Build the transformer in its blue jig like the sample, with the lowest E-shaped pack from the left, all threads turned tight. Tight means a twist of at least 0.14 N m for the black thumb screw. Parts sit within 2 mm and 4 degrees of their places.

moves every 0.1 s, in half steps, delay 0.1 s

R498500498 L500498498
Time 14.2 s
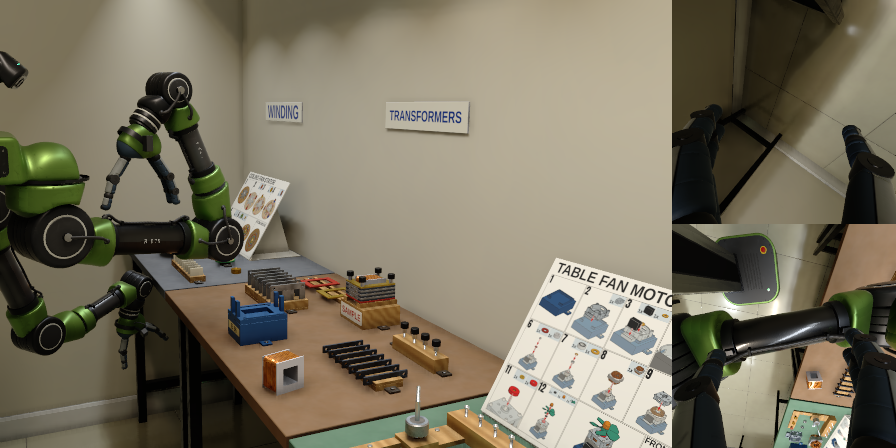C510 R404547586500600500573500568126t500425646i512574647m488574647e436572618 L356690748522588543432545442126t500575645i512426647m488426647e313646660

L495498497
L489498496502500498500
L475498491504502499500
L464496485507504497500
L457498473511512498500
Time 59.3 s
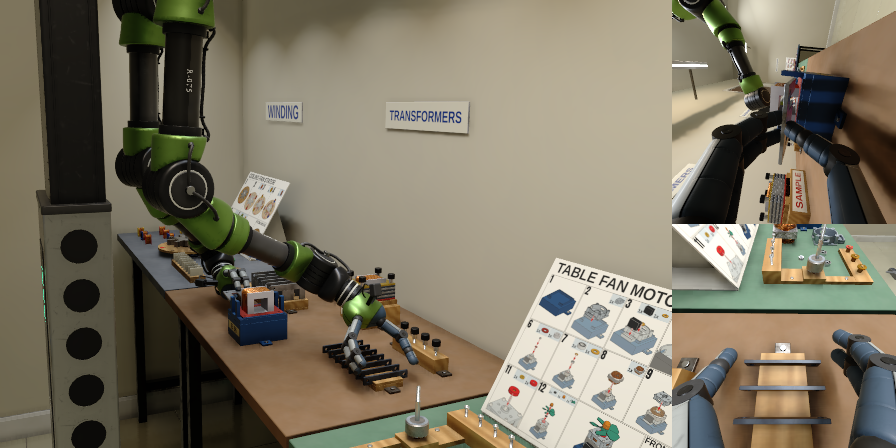C510 R529617547534560428413492452104t500438646i512560646m488560647e434534538 L449609638543492410503600493000t500508644i512493646m488493646e392535638

R500526500 L506506483
R498522499t500504500i500495500m500496500 L508504479498500499500
R498516499m500495500 L509502478
Rt500504500i500494500m500495500 L509500478
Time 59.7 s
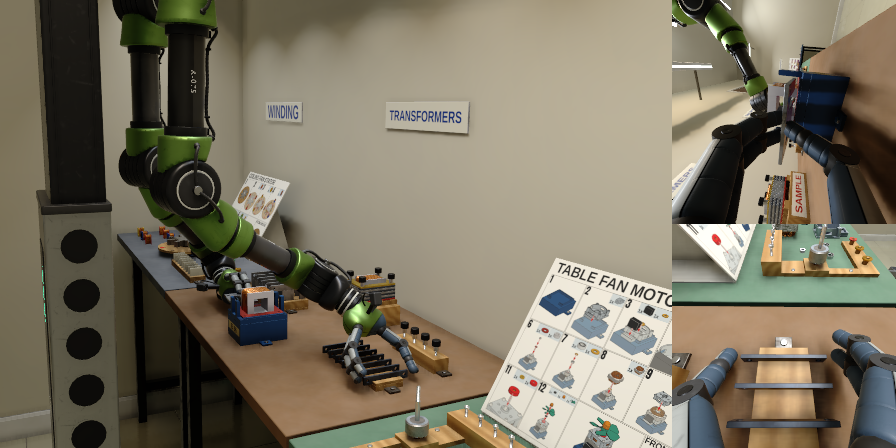C510 R529621547534560428413492452103t500439646i512559646m488559647e437535540 L450611636543490410505599491000t500508644i512493646m488493646e393535640

Rt500504500i500495500m500495500 L508500479
Rt500504500 L508500479
R498500499t500506501i500495501m500495501 L508502479
Rt500516501i500488501m500487501 L509506478
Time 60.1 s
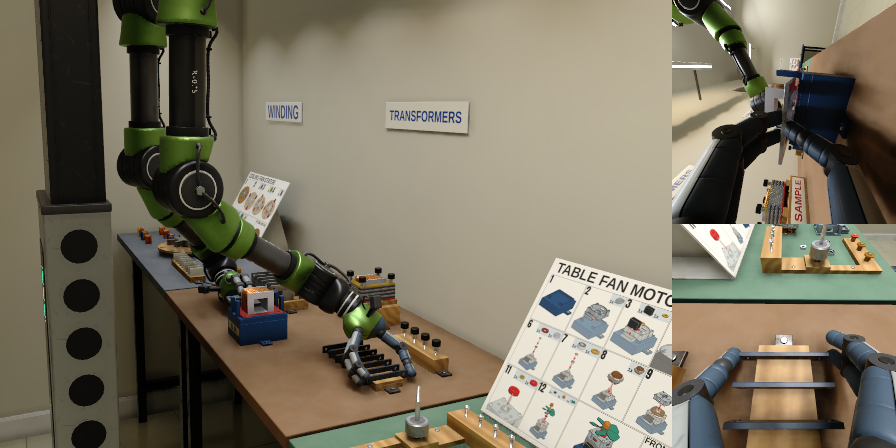C510 R529622547534560428413492452092t500444646i512553646m488554646e438535540 L452611632543489410505599491000t500508644i512493646m488493646e392535639

R498494499t500525499i500481500m500479500 L508506479
R498488499t500520499i500487499m500480500 L508508479
R497470501t500515499m500481500 L505506485
R494454504502498501500t500507500i500503500m500483500 L503504488
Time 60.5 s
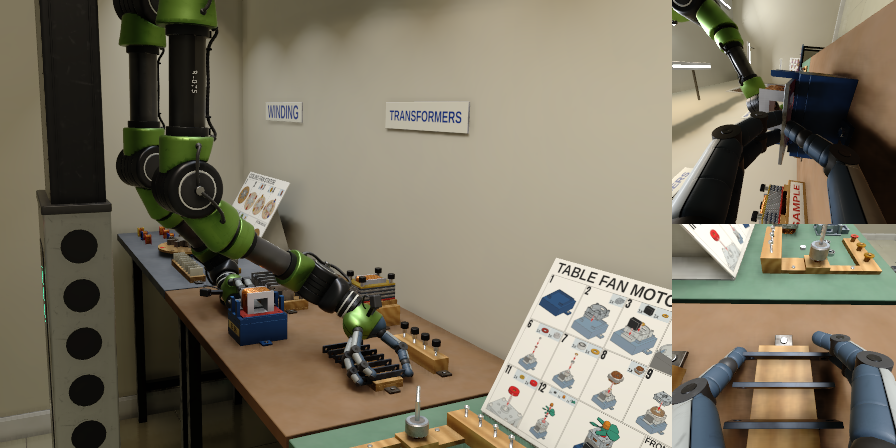C510 R529622547534560428413492452079t500450646i512537647m488557646e437535540 L453612629543489410505599491000t500508644i512493646m488493646e392535639

R479440516511498505500t500504500i500506501m500485501 L502502492
R458436531520500510500t500502500i500508500m500487500
R431444556534500516500t500502500i500507500m500490501
R407456573545500522500t500502500i500505500m500491501
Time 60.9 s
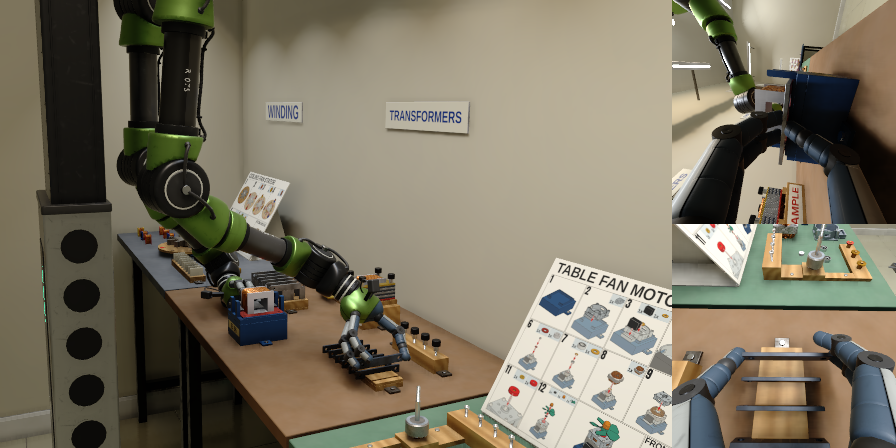C510 R526614549533565431413492451083t500448645i512541647m488556646e431534535 L454613628543489410505599490000t500508644i512493646m488493646e392535639

R391466587554500526500t500502500i500504500m500493501
R382472594559500529500i500503500
R380474597560500531500t500502501
R377476598560500531500i500502500m500494501
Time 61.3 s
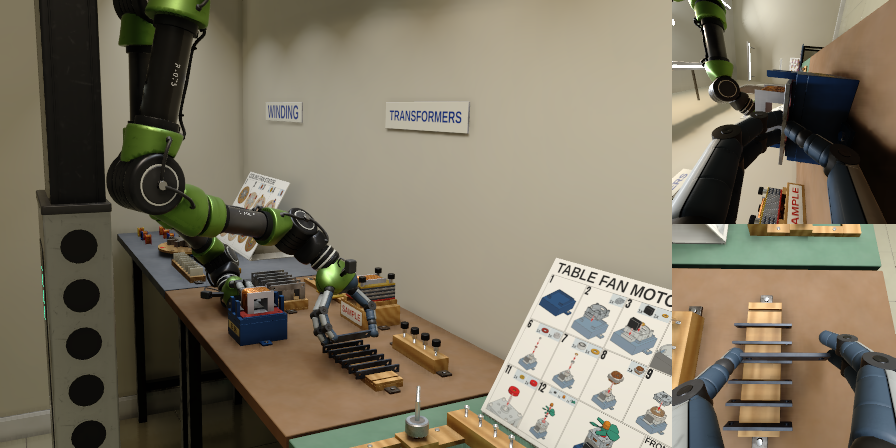C510 R507607566522587456414496449087t500446645i512547647m488555646e422530521 L454613627543489410505599490000t500508644i512493646m488493646e392535639

R379476599562500532500
R377478598563500530500m500495500
R380478597563502530500t500505500i500499500m500493500
R382482594560502531500t500508500i500496500m500491500 Lt500475486i500526484
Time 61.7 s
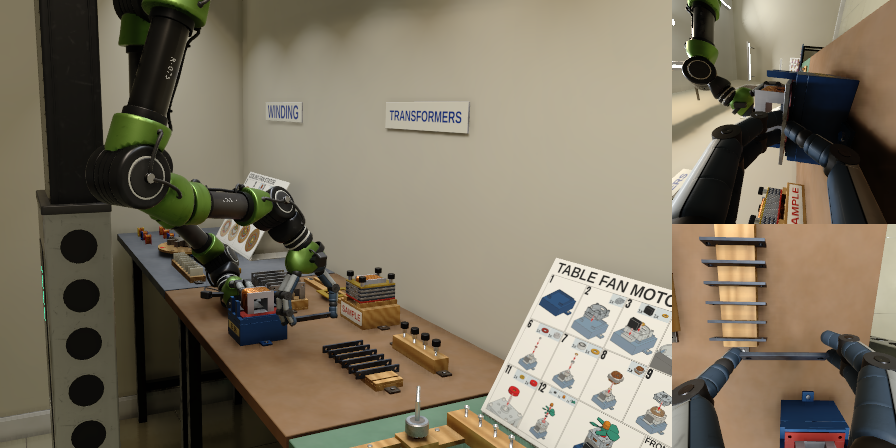C510 R489604581508599485415499447089t500445646i512548647m488554647e420527513 L454613627543489410505599490000t500508644i512493646m488493646e392535639

R396492583553500528500
R413504569544500523500t500506500i500498500m500492500
R441518549530500517500t500504500i500501500m500493500
R466528530t500503501i500502500
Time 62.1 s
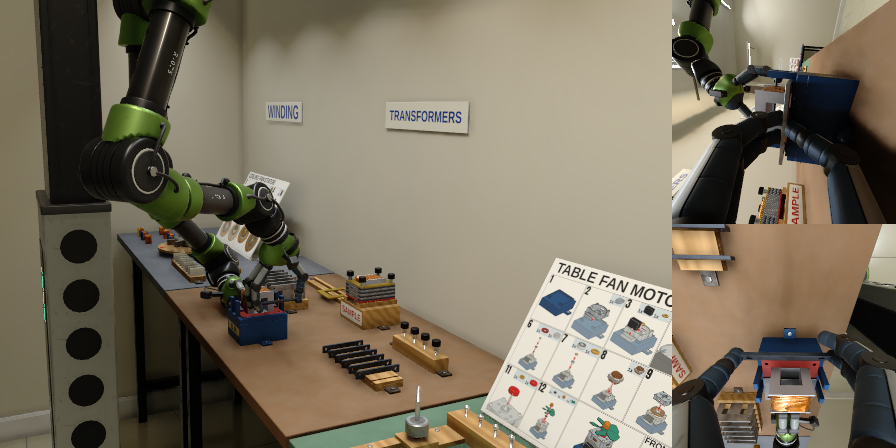C510 R472602596493599516415502447086t500447645i512545647m488555646e423524504 L454613627543489410505599491000t500508644i512493645m488493646e391535639

R484524515509500504500t500502501i500503500m500494501
R493518505t500502500
hold
hold
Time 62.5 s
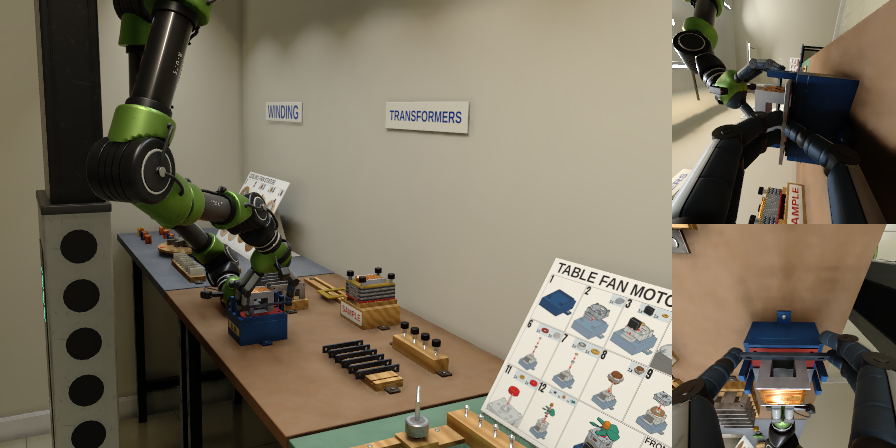C510 R467606600489597523415503447088t500445645i512547647m488554646e425524503 L454613627543489410505599491000t500508644i512493645m488493646e391535639

Ri500501500
Rm500495500
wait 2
R498502504t500502501i500501500 L498500499t500487494i500514493m500514493
R497504507 L497500501t500499500i500501500m500501500
R493510514 Lt500501500i500499500m500499500
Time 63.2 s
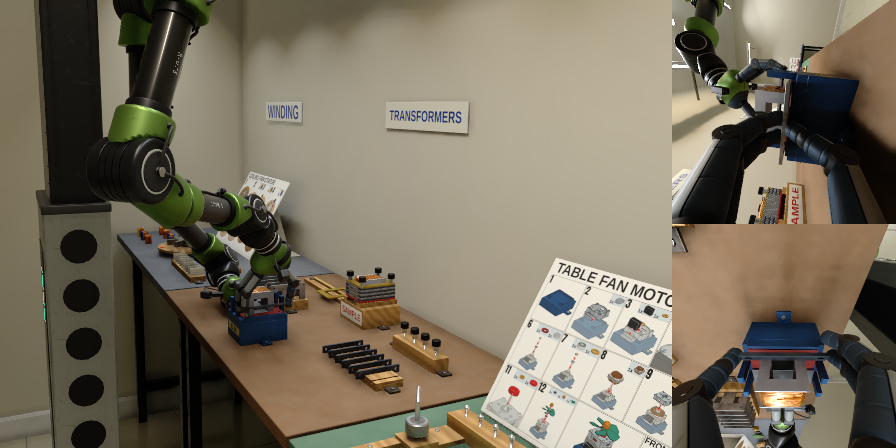C510 R467606600489597523415503447089t500445645i512548647m488554646e425524504 L454613628543489410505599491000t500508644i512493646m488493646e391535639

R491512518t500504500i500499500m500495501 L499500502502500501500t500502500i500497500m500497500
R490516520t500508500i500496500m500492501 L497498505505500503500t500503499i500497499m500497499
R492516516t500509500i500495500m500491501 L494498513511500505500
R494516513t500507500i500497500m500491500 L487498523520500510500
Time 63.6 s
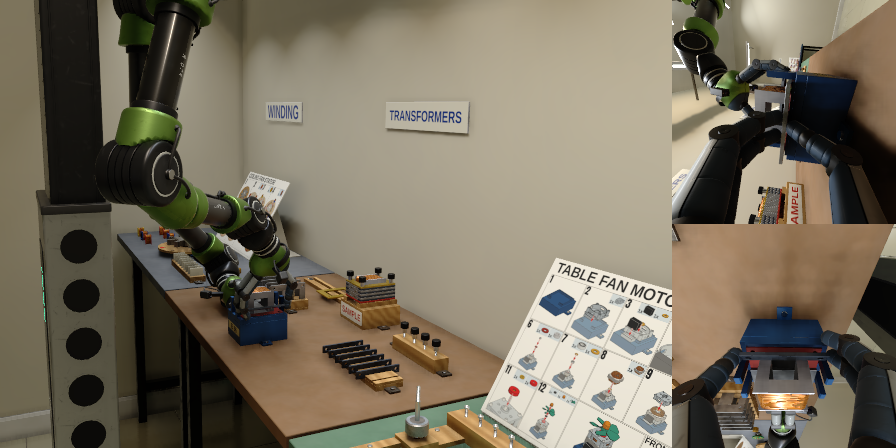C510 R466608603489597523415503447088t500446645i512548647m488554646e428525505 L454613628543490410505600492004t500511644i512490646m488490646e391535639

R496512509t500504500i500501500m500492500 L485498531527500513500t500501501i500498501m500497501
R496508505t500503501m500493501 L483500530534500516500t500502501i500497501
R496504503t500502501i500502500m500493501 L489502523540500519500t500502501m500497501
Ri500502500m500494501 L493504510540500519500
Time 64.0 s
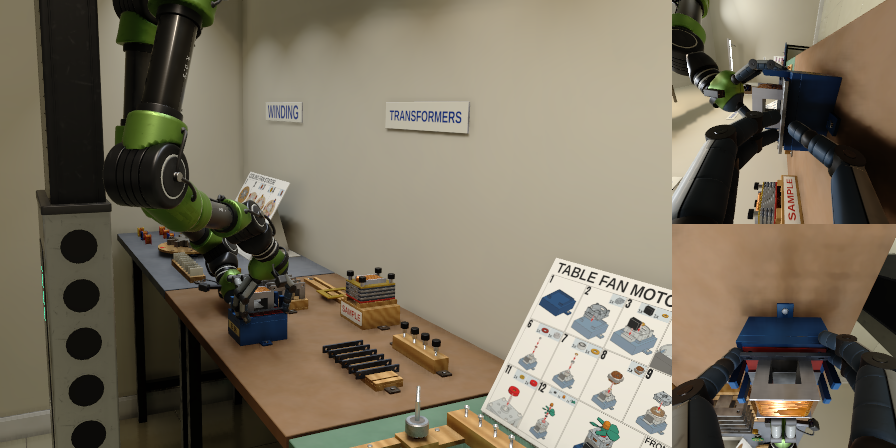C510 R465611605489597523415503447087t500446645i512546647m488555646e430526506 L452613632543506410498600505009t500514645i512488646m488487646e387534633

Rt500502500i500503500m500496500 L501504498536500517500
R500500500500502500500i500502500m500495500 L505502489525500512500
Rt500505500i500499500m500493500 L508500484
Rm500492501 L509500482
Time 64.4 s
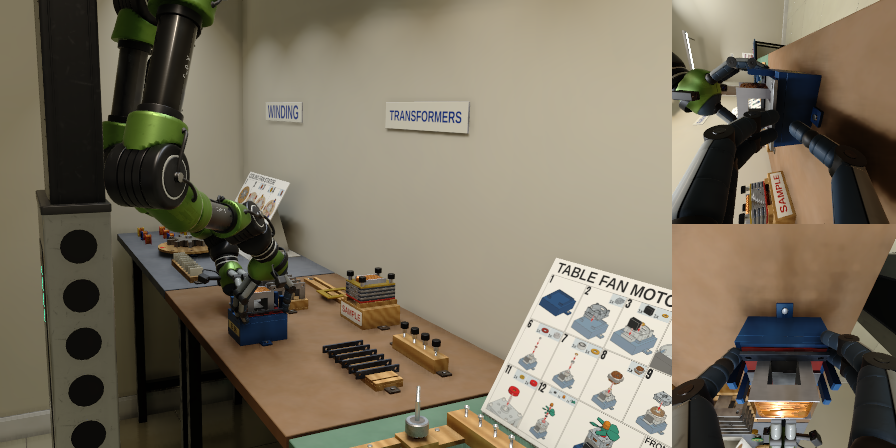C510 R465611605489597524415503448089t500445645i512548647m488554646e430526506 L451614633541529413488596526011t500515645i512486646m488486646e379532628

Rm500493501 L507500481t500501500
Rm500494501 L507500481
Rt500503500i500501500m500494500 L509500482
R498500499 L508500484
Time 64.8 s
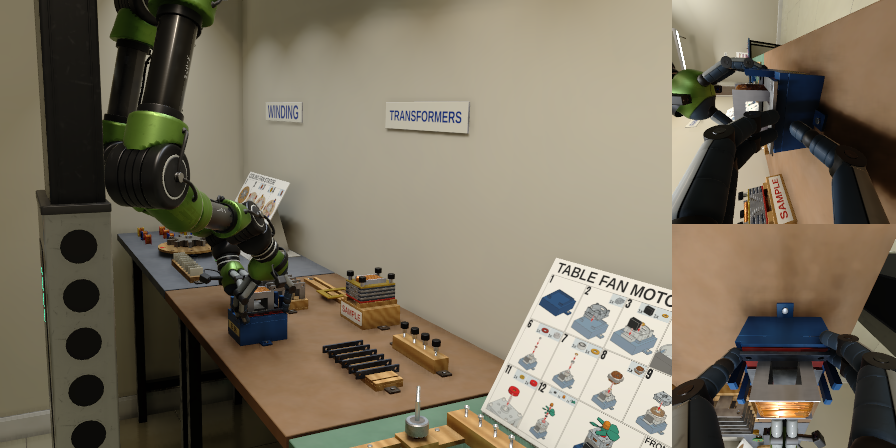C510 R465611605489597524415503448087t500446645i512547647m488554646e430526506 L452615630541531414487595528012t500515645i512486646m488486646e377532628

Rt500502500m500495500 L508500484
Ri500501500 L506500487
L503500490
hold
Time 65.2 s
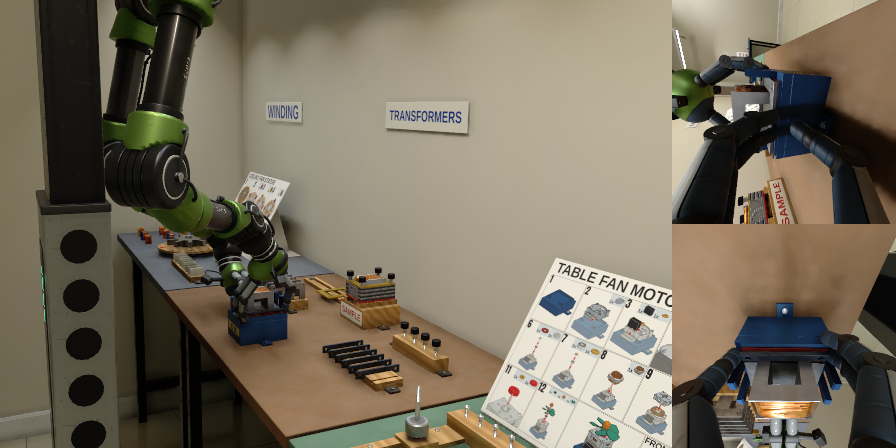C510 R465611605489597524415503448088t500445645i512548647m488554646e430526506 L454615627541531414487595528012t500516645i512486646m488486646e376532629

Ri500501500
hold
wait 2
Rt500501500m500498500 L497496507
R500498500t500500501m500500501 L492492516
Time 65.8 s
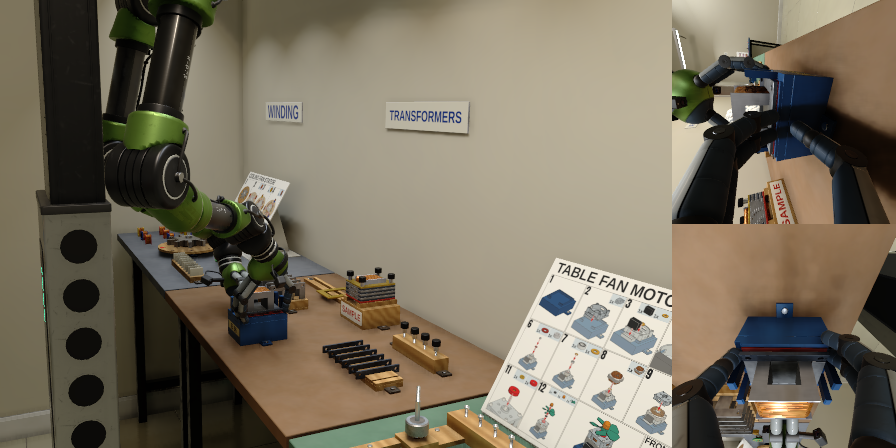C510 R465611605489597524415503448089t500445645i512548647m488554646e430526506 L454615627541531414487595528012t500516645i512486646m488486646e375532629

Rt500498500i500502500m500501500 L487484536503500499500
Rt500497500i500503500m500503500 L482476556507500499500
R499496497t500496500i500505500m500504500 L480466583515502496500
R500492496t500494500i500510500m500506500 L477460609522502495500
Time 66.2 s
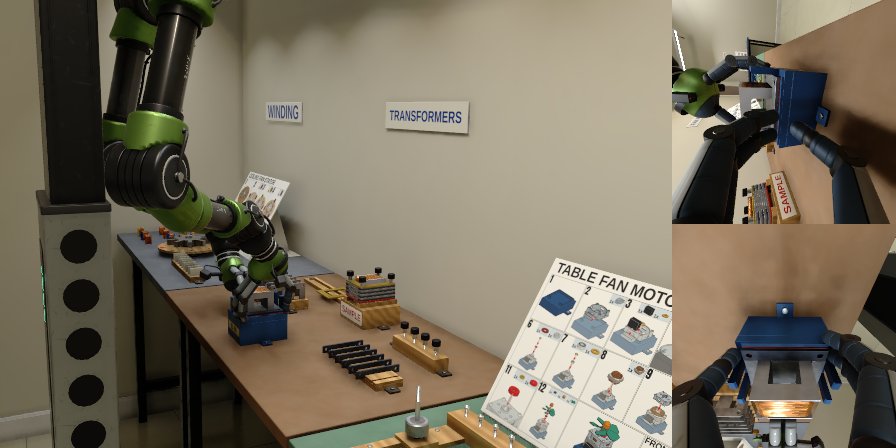C510 R465611605489597524415503448093t500442645i512550647m488556646e430526506 L452612633541532415487595530012t500516645i512486646m488486646e376532627

R502480492t500497500m500503500 L471456628529504494500
R508468488 L465454641535504497500
R518458480496500498500 L454452646537504502500
R533456474493502497500i500502499 L443450646535502506500
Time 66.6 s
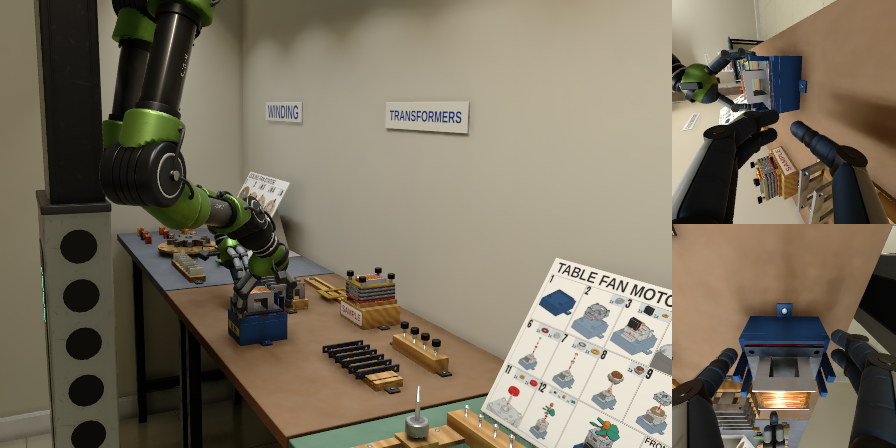C510 R466607603489597523415503448103t500439645i512559647m488560646e429525505 L447605654541545421491589545012t500516645i512486646m488486646e382532624

R561470470482508491500 L431450642532500511500
R592492466471514486500i500501500 L421448637531498515500
R621514465460518481500 L411448630528496520500
R640532463453522477500 L403448622524494523500
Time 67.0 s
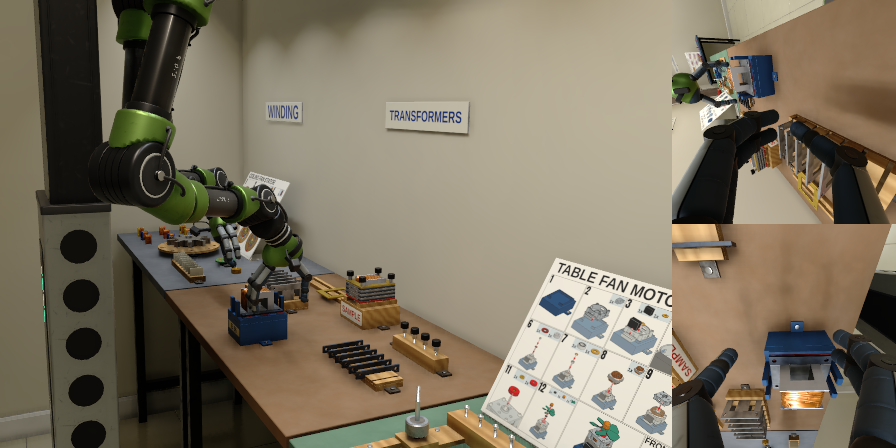C510 R477603598495599513412502452104t500439645i512561647m488560646e424526508 L436597678538561431485578561012t500516645i512486646m488486646e389533626

R645542461451522477500 L398450611521494526500
R640546463453522477500 L399452598516492527500
R612544470460518481500 L413460574511494523500
R581542479472512484500 L435470551507494519500
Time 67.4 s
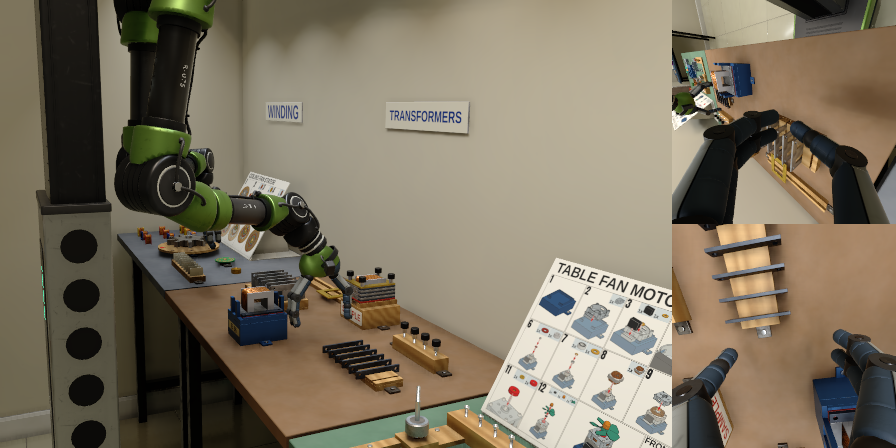C510 R500610591506599487407501463104t500439645i512561647m488560646e428532524 L419589697531574440472568568012t500516645i512486646m488486646e393534632

R546534487483506490500 L460482527
R521524493
R506512496
hold
